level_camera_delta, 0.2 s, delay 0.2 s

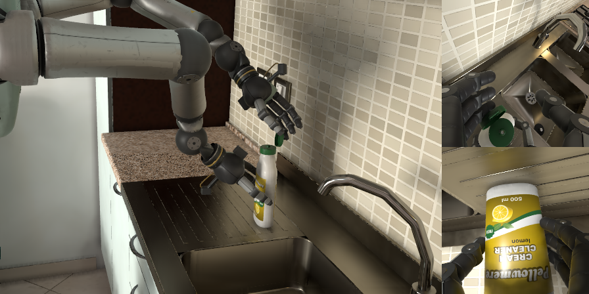R 128 533 1209, 77 62 14, -18 -1 98, 74, tips 0 -46 145, 23 40 147, 0 45 147, -23 43 147. L 168 355 1186, 58 63 -52, -52 -20 -83, 52, tips 0 36 145, 23 -34 146, 0 -34 146, -23 -34 146. Camera 617, 1 33 95, 100 -5 0

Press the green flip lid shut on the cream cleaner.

R500500500500500500486t500518498i500488499m500492500r500491499 L463487494500500500501t500500500i500499500m500499500r500499500
